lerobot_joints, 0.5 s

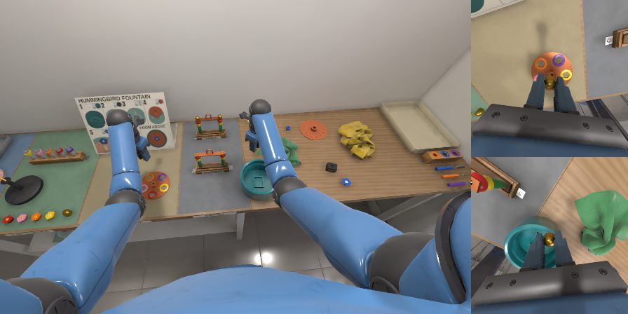R joints -7 35 68 0 -103 142, 634 -153 171, 0 1 -100, 70 -71 -1, 21. L joints 13 36 65 0 -101 142, 634 337 172, 0 0 -100, -43 -90 0, 21. Torso joints 837. Base. Camera 108 -11 890, 56 -6 -83, -11 -99 0
{"right_j1.pos": -6.6, "right_j2.pos": 34.5, "right_j3.pos": 68.3, "right_j4.pos": 0.3, "right_j5.pos": -102.8, "right_j6.pos": 141.8, "right_grip.pos": 22, "left_j1.pos": 12.7, "left_j2.pos": 36.3, "left_j3.pos": 65.1, "left_j4.pos": 0.0, "left_j5.pos": -101.2, "left_j6.pos": 142.0, "left_grip.pos": 22, "t1.pos": 836.5, "forward.pos": 0.0, "left.pos": 0.0, "turn_left.pos": 0.0}

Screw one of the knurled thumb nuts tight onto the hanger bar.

{"right_j1.pos": -6.6, "right_j2.pos": 34.6, "right_j3.pos": 68.2, "right_j4.pos": 0.3, "right_j5.pos": -102.8, "right_j6.pos": 141.9, "right_grip.pos": 1, "left_j1.pos": 12.8, "left_j2.pos": 36.4, "left_j3.pos": 64.9, "left_j4.pos": 0.1, "left_j5.pos": -101.2, "left_j6.pos": 142.0, "left_grip.pos": 0, "t1.pos": 836.6, "forward.pos": -1.5, "left.pos": 1.3, "turn_left.pos": 0.1}
